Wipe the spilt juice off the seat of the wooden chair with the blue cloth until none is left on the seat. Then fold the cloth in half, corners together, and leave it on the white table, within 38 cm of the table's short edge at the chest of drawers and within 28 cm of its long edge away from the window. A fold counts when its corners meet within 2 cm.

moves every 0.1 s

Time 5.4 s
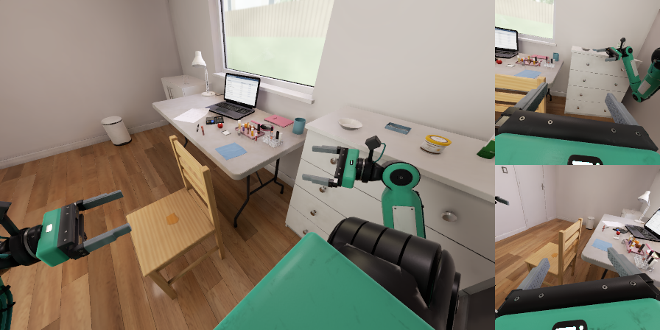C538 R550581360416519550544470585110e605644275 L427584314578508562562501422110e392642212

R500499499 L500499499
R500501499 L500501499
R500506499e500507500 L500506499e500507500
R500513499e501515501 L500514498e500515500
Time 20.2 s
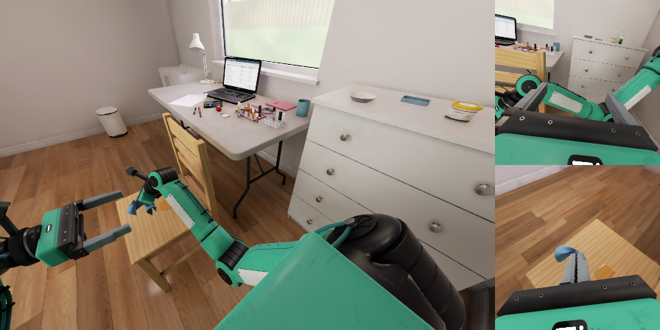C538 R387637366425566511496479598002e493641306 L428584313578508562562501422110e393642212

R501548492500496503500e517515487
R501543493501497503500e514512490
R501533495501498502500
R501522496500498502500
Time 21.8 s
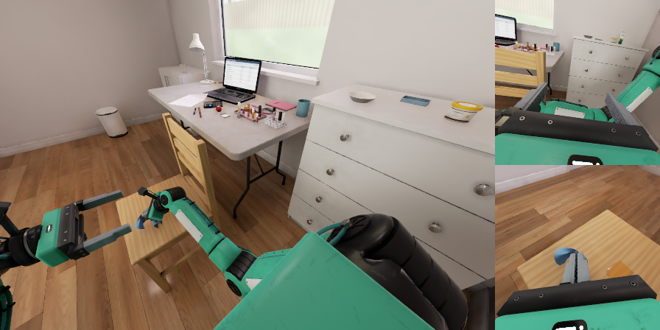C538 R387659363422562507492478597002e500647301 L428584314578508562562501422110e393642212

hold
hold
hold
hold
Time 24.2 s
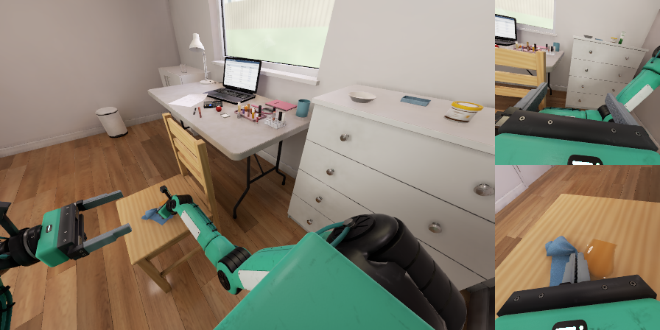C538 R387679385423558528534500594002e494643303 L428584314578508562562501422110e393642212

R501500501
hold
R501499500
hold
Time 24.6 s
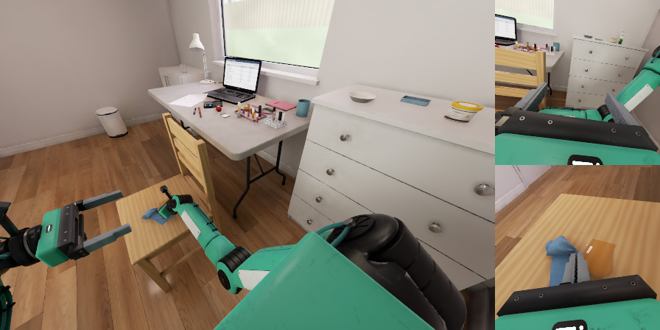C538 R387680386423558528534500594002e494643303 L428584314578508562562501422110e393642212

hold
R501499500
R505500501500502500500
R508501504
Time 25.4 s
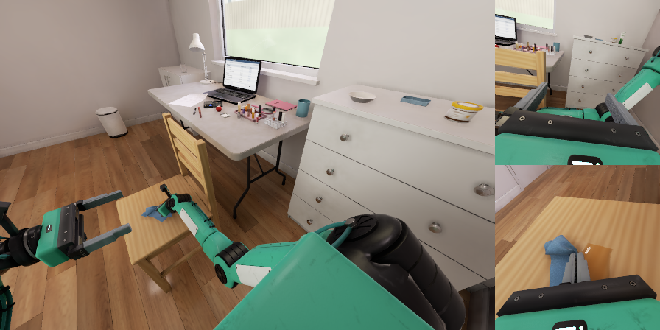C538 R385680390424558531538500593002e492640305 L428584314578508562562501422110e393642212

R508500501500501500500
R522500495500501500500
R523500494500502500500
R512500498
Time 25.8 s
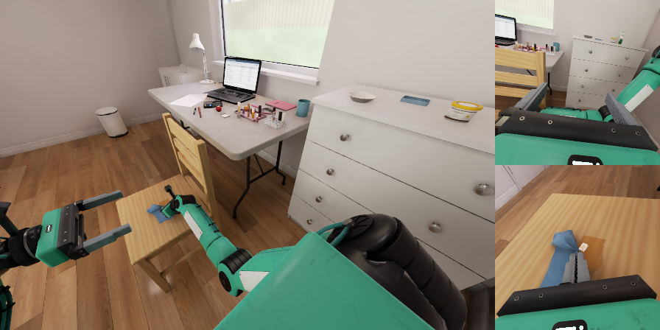C538 R391681389425558532539500592002e495644302 L428584313578508562562501422110e393642212

R495501506500501500500
R482501512
R481500512500501500500
R490500508
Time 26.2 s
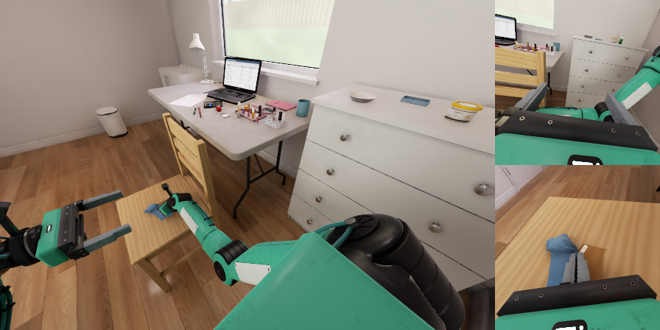C538 R386681393425558533540500591002e491639307 L428585314578508562562501422110e393642212

R508499500500502500500e506505499
R521499494
R521500493
R513500497500501500500
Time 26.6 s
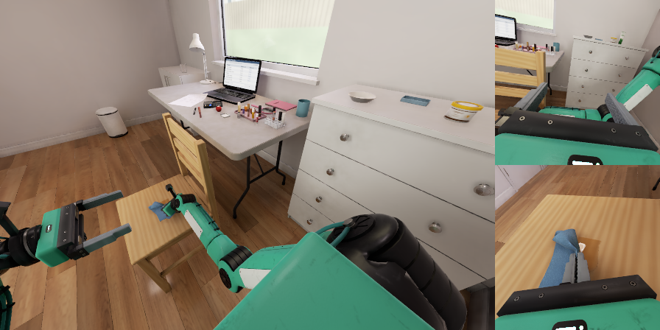C538 R392681392426558534542500591002e495643304 L428584313578508562562501422110e393642212

R496500505
R482500512500501500500
R481500513500501500500
R491500508500501500500
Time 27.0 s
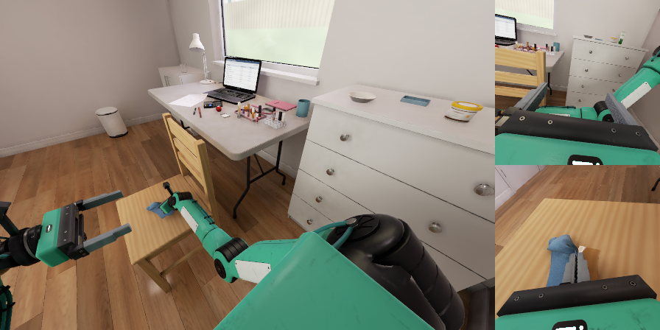C538 R386681396426558535543500590002e491639308 L428584314578508562562501422110e393642212

R508500499500501500500
R520499493500501500500
R521499492
R513500496500501500500
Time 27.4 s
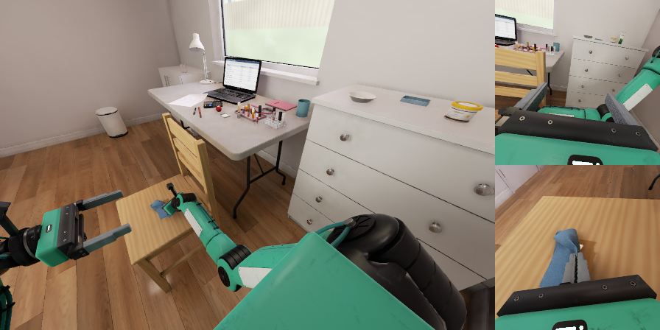C538 R392681394427558536544500590002e494643304 L428584314578508562562501422110e393642212

R496500505
R483500512500501500500
R482500513500502500500
R491500508
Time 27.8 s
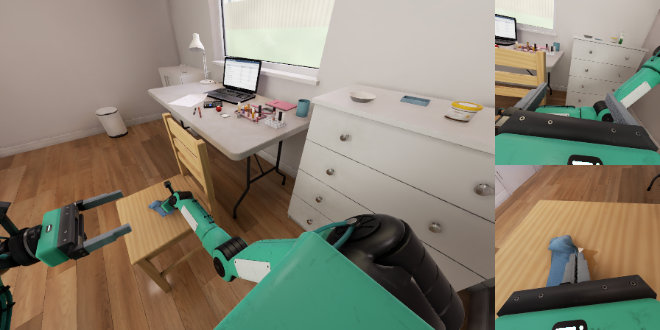C538 R387681398427558537546500589002e490638309 L428584314578508562562501422110e393642212

R507499499
R520499493500501500500
R521499492e515516486
R513499496500501500500
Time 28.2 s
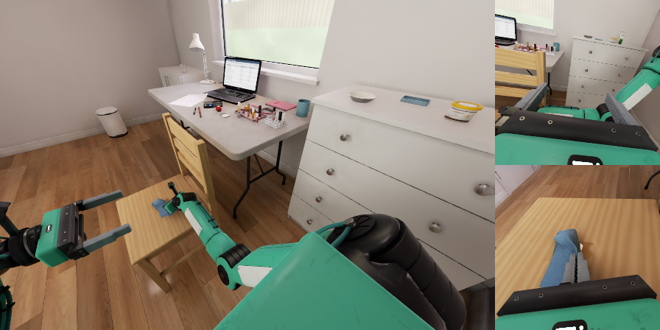C538 R393681396428558538547500588002e493642305 L428584314578508562562501422110e393642212

R496500505
R482500512500501500500
R482500513
R491500508500501500500
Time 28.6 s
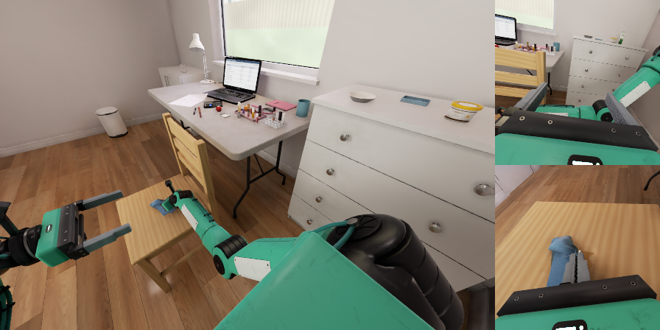C538 R388681400428558539548500588002e490637310 L428584314578508562562501422110e393642212

R507499499
R520499491500501500500
R521499490
R512499495
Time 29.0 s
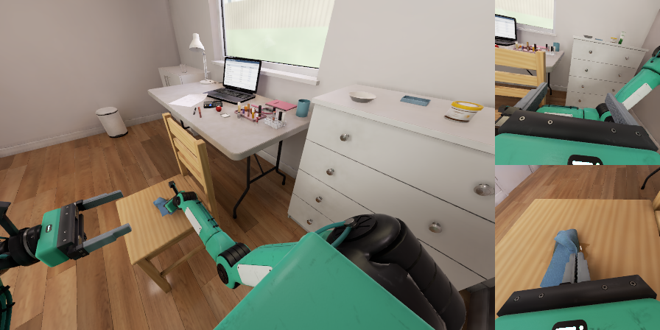C538 R394681398429558540549500587002e493642305 L428584313578508562562501422110e393642212

R495500505500501500500
R483500513
R482500512
R491500508500501500500
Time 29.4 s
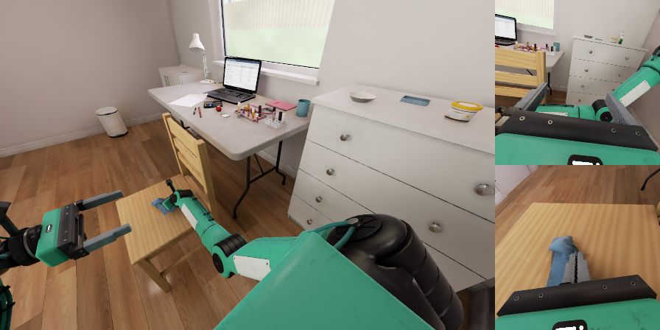C538 R388681402429558540549500587002e489637310 L428584314578508562562501422110e393642212

R507499498
R519499491e514517486
R520499490
R512500495500501500500
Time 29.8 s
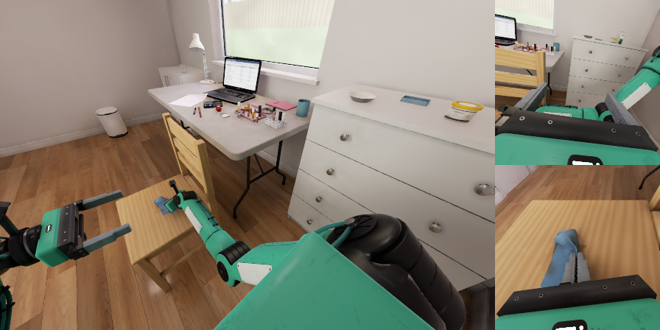C538 R394681399429558541550500587002e493641307 L428584313578508562562501422110e393642212

R496500504
R483500512
R483500513
R491500508500501500500
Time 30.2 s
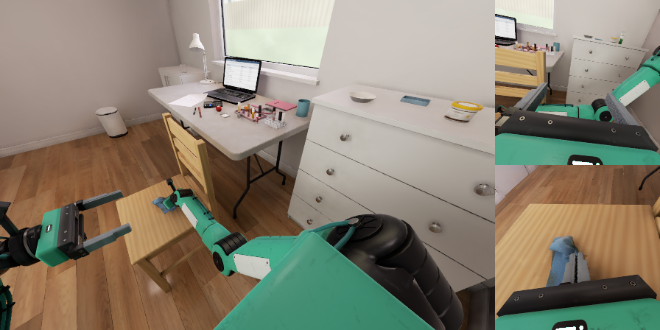C538 R388681403430558541551500586002e490636311 L428584314578508562562501422110e393642212

R507499498
R519499491
R520499490
R511499494
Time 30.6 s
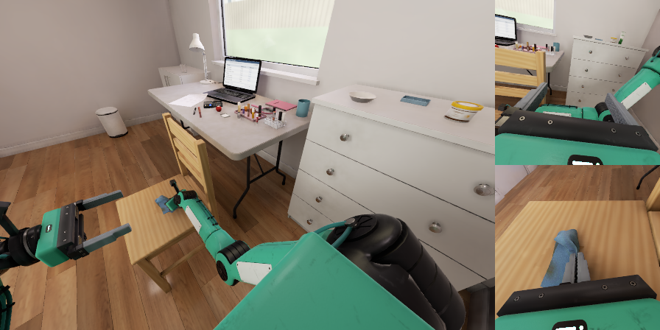C538 R394681401430558542551500586002e492640307 L428584313578508562562501422110e393642212

R495500504500501500500
R484500512
R486500510
hold
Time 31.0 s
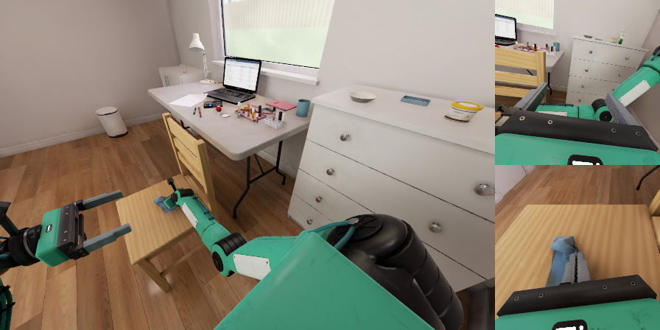C538 R390681404430558542552500585002e489636311 L428584314578508562562501422110e393642212

R500499500
hold
hold
R496499502
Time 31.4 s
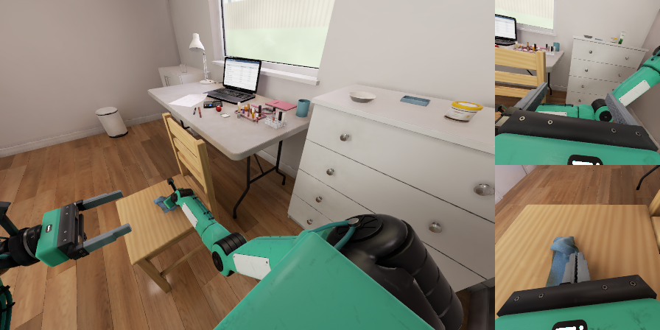C538 R389681404430558542552500585002e489636311 L428584314578508562562501422110e393642212

R495499503
R506499498
R519499490
R520499489500501501500
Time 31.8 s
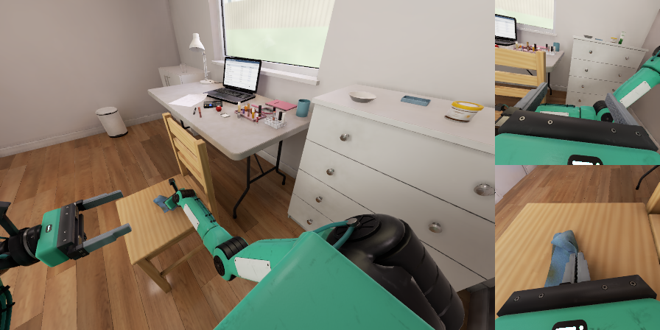C538 R393681402430558543552500585002e490638309 L428584313578508562562501422110e393642212

R511499494
R495500504
R483500512
R482500513
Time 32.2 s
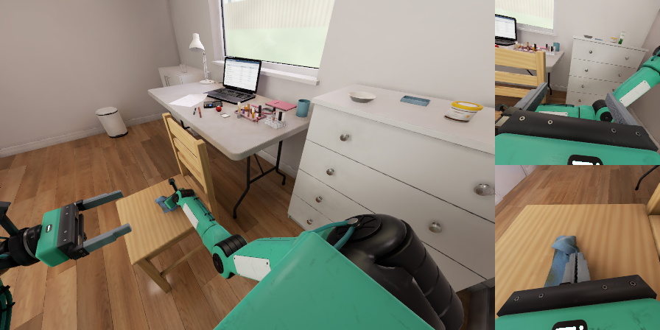C538 R391681404430557543553500585002e490637310 L428584314578508562562501422110e393642212

R490500508
R506499497500501500500
R519499489
R519499489
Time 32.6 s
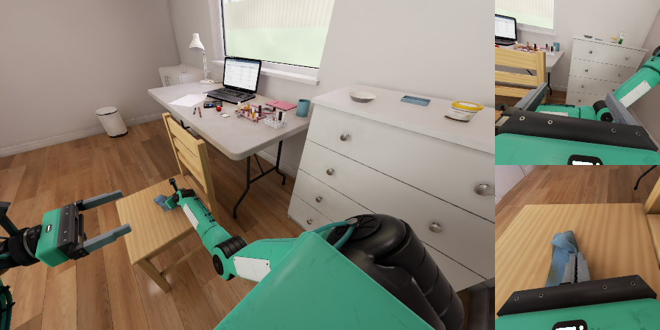C538 R393681403431558544553500585002e490637309 L428584313578508562562501422110e393642212

R512499494
R496500504
R483500512
R482500513
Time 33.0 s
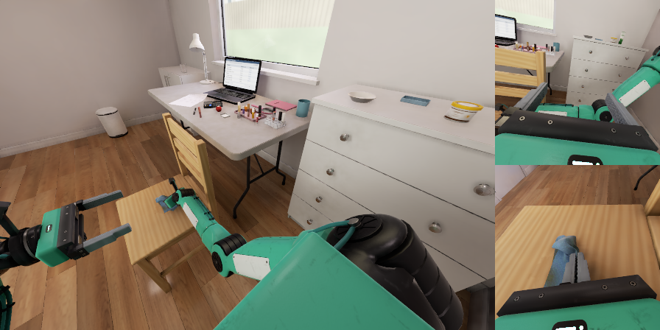C538 R390681406431557544553500585002e489636311 L428584314578508562562501422110e393642212

R490500507
R506500496500501500500
R518499489
R519499488
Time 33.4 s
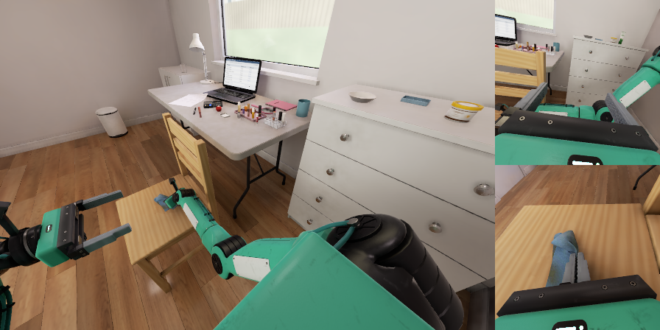C538 R392681405431558544554500584002e489637309 L428584313578508562562501422110e393642212

R512500493
R496500504
R483500512
R482500513
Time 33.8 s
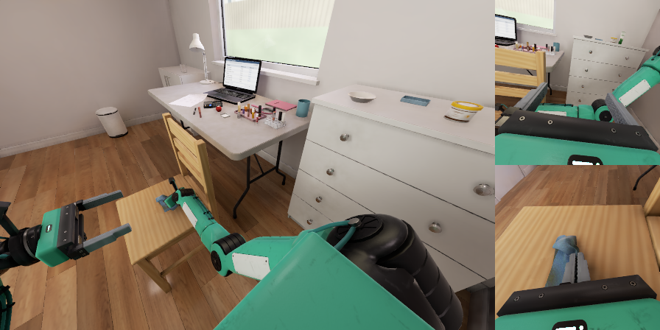C538 R390681406431557544554500584002e488635311 L428584314578508562562501422110e393642212

R490500507
R506499496
R518499488
R519499488
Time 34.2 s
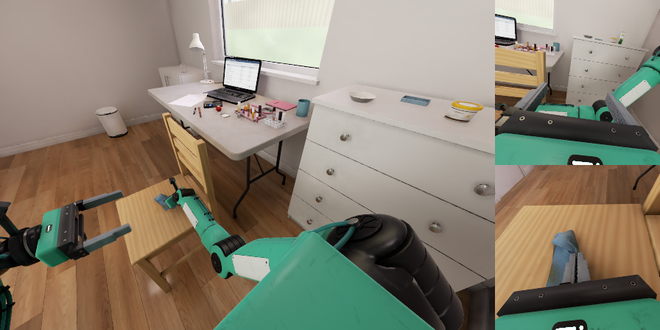C538 R393681405431558544554500584002e489636310 L428584313578508562562501422110e393642212

R511499493
R495500504
R482500512
R482500512
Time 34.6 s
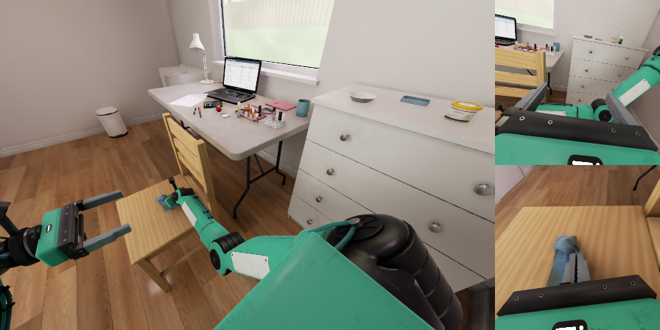C538 R390681406431557544554500584002e488635311 L428584314578508562562501422110e393642212

R491500506
R506499496
R517499489
R518499488
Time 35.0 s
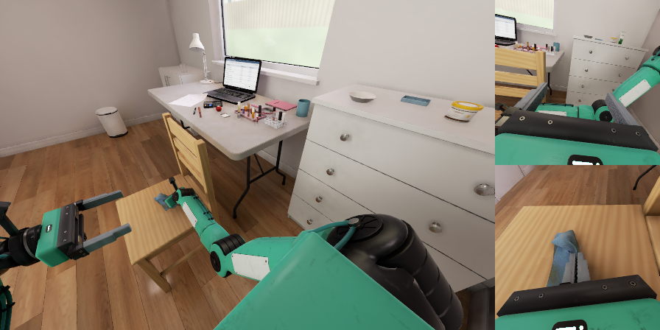C538 R392681405431558544554500584002e488635310 L428584313578508562562501422110e393642212

R512499493
R498500506
R487500517
R489500515
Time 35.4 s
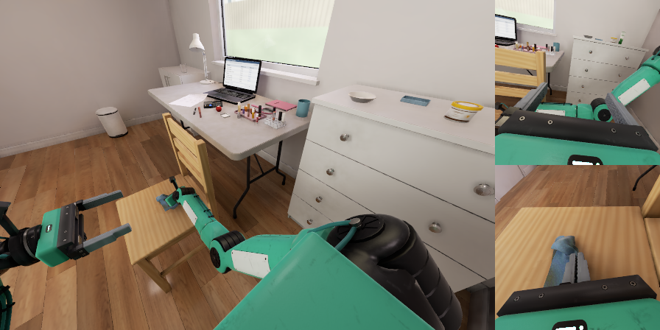C538 R390681409431558544554500584002e488634312 L428584314578508562562501422110e393642212

hold
hold
R500490499503498498500
R500479497505496496500
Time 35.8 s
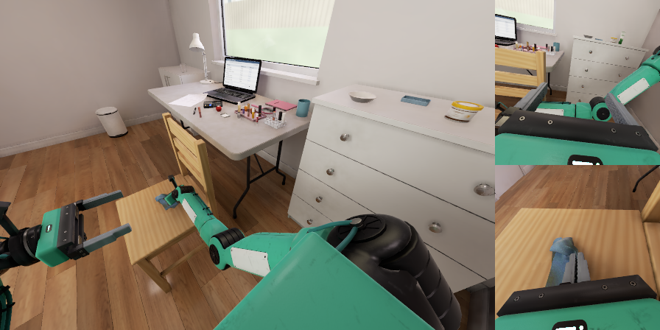C538 R390679409431558544552497585002e487633314 L428584313578508562562501422110e393642212

R499468492508492495500
R499463485509489494500
R498461475508487493500
R499463466507485493500e512513492
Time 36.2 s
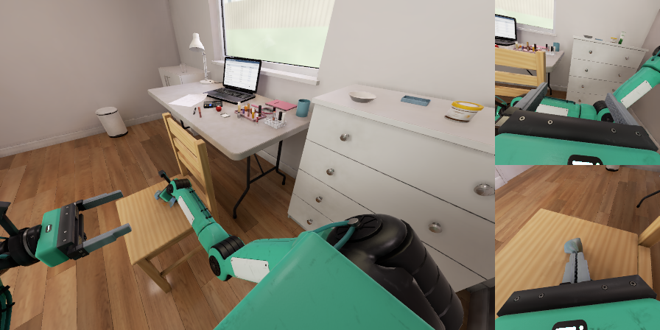C538 R389664401430559540537482591002e487636308 L428584313578508562562501422110e393642212

R504469457505484495500e522519493
R511475451502484497500e523521488
R514480450500485499500e519518484
R514483453499486499500
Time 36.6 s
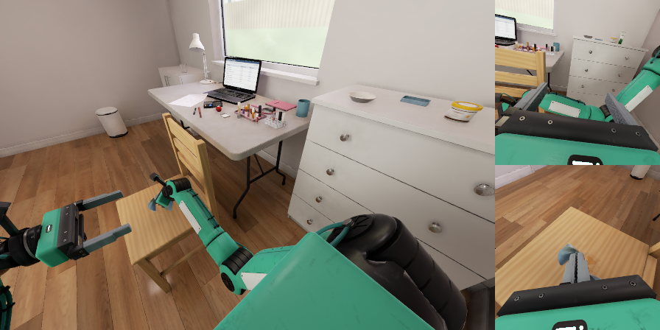C538 R394654381426561527516478596002e496645303 L428585313578508562562501422110e393642212

R511487464499489500500
R508491476499492500500e512508499
R504496488e510505505
R502499496
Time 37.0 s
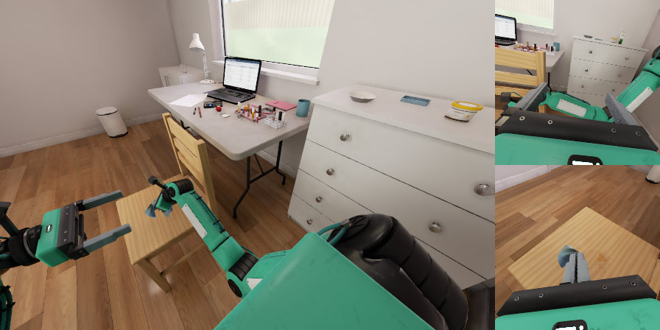C538 R396651373424562519507478597002e501648300 L428584314578508562562501422110e393642212

hold
hold
hold
hold
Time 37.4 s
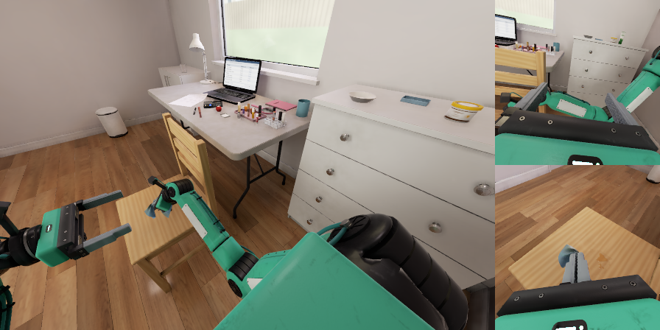C538 R396651373424562519507479597002e501648301 L428584314578508562562501422110e393642212

hold
hold
hold
hold
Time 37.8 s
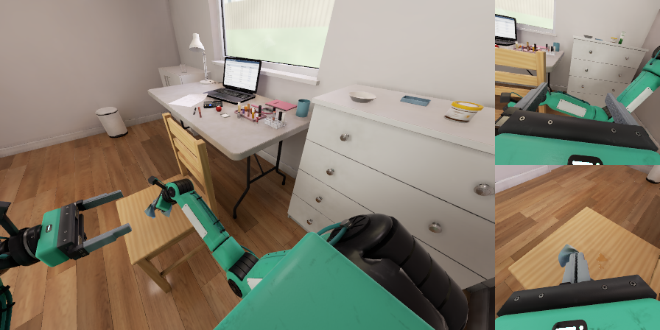C538 R396651373424562519507479597002e501648301 L428584314578508562562501422110e393642212

hold
hold
hold
hold
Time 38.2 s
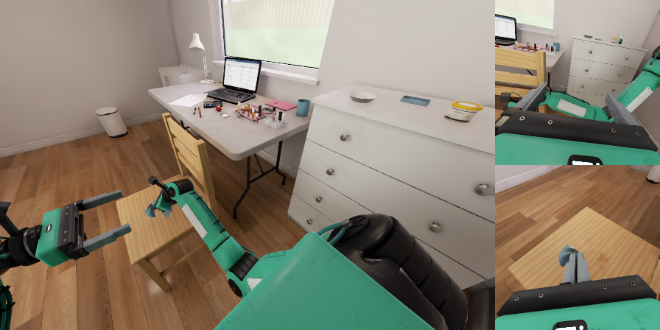C538 R396651373424562519507479597002e501648301 L428584314578508562562501422110e393642212

hold
hold
hold
hold
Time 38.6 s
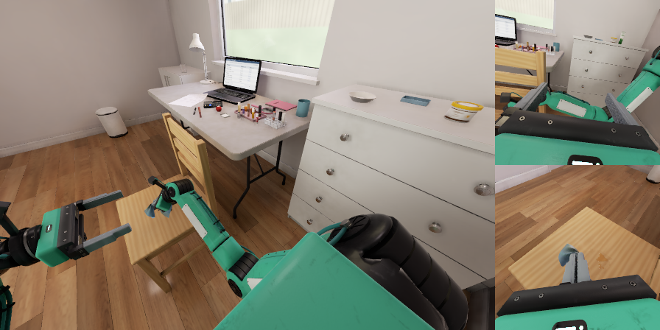C538 R396651373424562519507479597002e501648301 L428584314578508562562501422110e393642212

hold
hold
hold
hold
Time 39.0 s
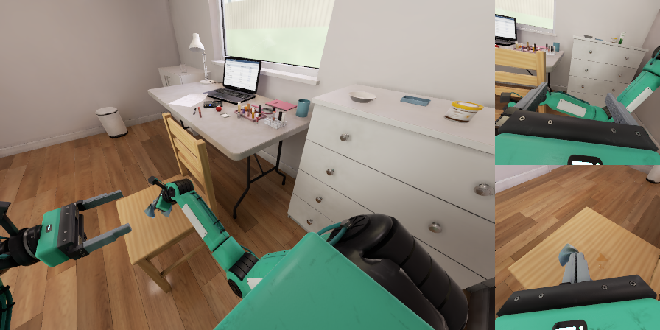C538 R396651373424562519507479597002e501648301 L428584314578508562562501422110e393642212

R501499499501499500500
R498501496503497501500
R495503493506495503500
R491506489509493505500
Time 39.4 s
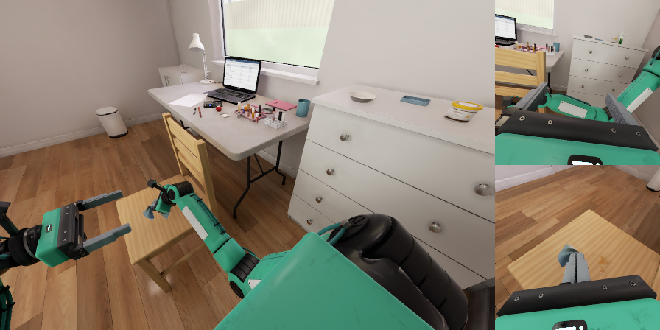C538 R394652371421559519502473596002e502649300 L428584314578508562562501422110e393642212

R489508486511491506500
R487511485513490506500
R488515489512491506500
R491521501505498504500
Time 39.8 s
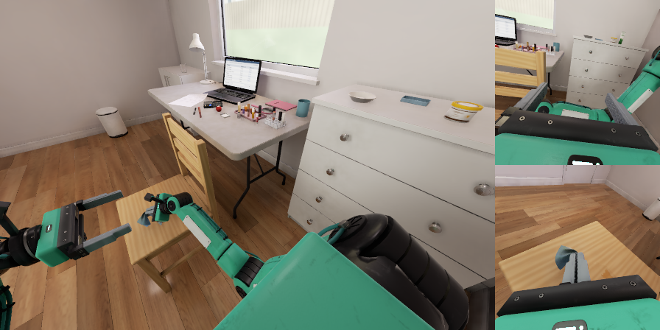C538 R389658366415549518494457590002e506651298 L428584314578508562562501422110e393642212

R496527515498506501500
R498528523493511499500
R500526525490514499500
R502521524488514499500
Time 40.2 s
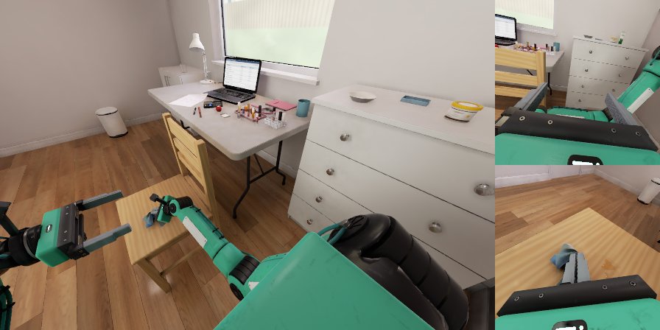C538 R388670375419552525508468594002e502649298 L428584314578508562562501422110e393642212

R503519523487514500500
R502515521487513501500
R502513519486512501500
R502510517487511502500
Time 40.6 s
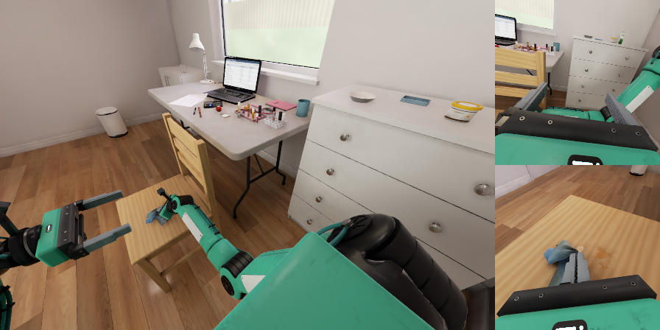C538 R389677384423557528526487596002e496645300 L428584314578508562562501422110e393642212

R503509514488510502500
R502507511490508501500
R502504508493506500500
hold
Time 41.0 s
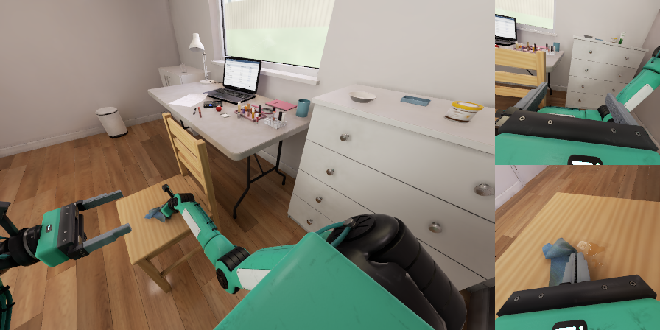C538 R389680388425559529535499594002e493642303 L428584313578508562562501422110e393642212

R501500501
hold
hold
hold
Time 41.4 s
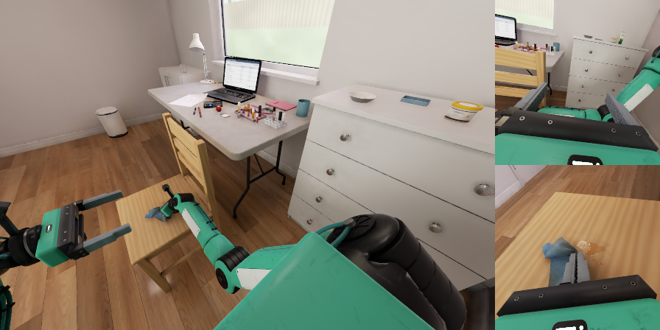C538 R389680388425559529536500593002e493642303 L428584313578508562562501422110e393642212

R502499500500501501500
R506500503500502502500
R508501507500503502500
R500501511501503501500
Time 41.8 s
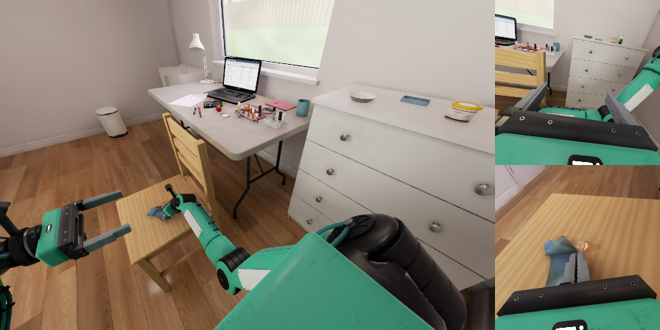C538 R391681390425558531539500592002e493643302 L428584314578508562562501422110e393642212

R490501512
R488500511500502500500
R494500509500502500500
R507500503500502500500
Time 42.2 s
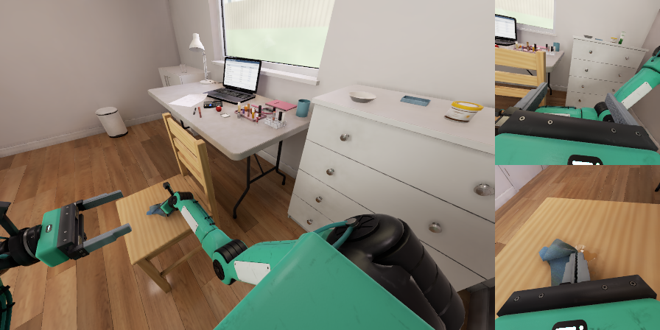C538 R387681395425558534541500591002e490639307 L428584314578508562562501422110e393642212

R518500498500502500500
R519500496500502500500
R511500499500502500500
R496500507
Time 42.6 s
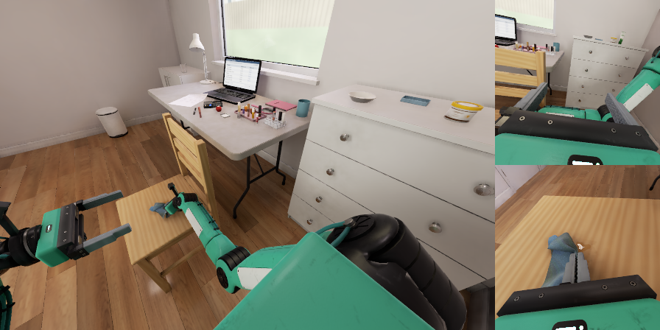C538 R393681394426557536544500590002e493642303 L428584314578508562562501422110e393642212

R484500513500502500500
R483500514
R490500509
R506500502500501500500
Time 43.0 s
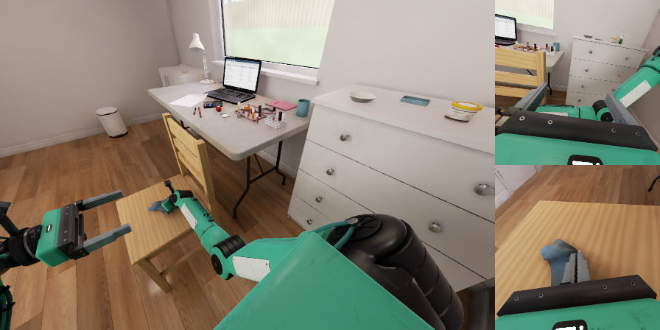C538 R387681399427558537545500589002e489637309 L428584314578508562562501422110e393642212

R518499496500502500500
R519499494500502500500
R511500498
R495500507500501500500
